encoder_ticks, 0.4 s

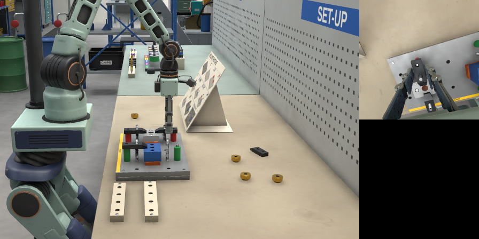R joints -53 24 -31 126 22 34 8, 369 167 88, 0 0 -100, -3 -100 0, 33. Torso joints 349. Base. Camera 254 -1526 630, 9 95 -29, 100 -9 1
1441,2325,1696,3487,2301,2440,2139,33,349,0,0,2048

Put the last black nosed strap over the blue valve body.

1435,2316,1689,3486,2292,2450,2147,44,349,0,0,2048
